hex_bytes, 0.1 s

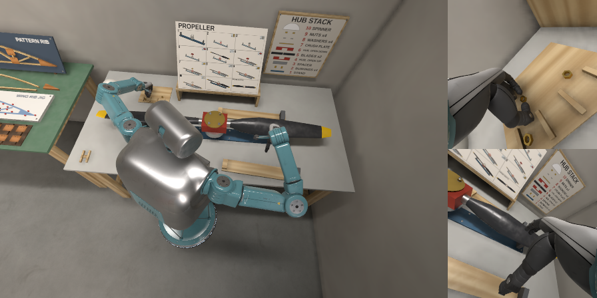R 268 906 548, 0 100 0, 31 0 95, 96, tips 15 -22 118, 21 115 118, 4 117 120. L -491 1196 1093, 0 100 1, -14 1 -99, 13, tips 17 -27 106, 17 -66 107, 6 -44 74. Base. Camera 1199, 4 88 47, 100 -4 0

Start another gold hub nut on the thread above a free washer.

800800800800800800000800800800800800800800800800800800800800800800EF68007ED80680080D800800800800800800800
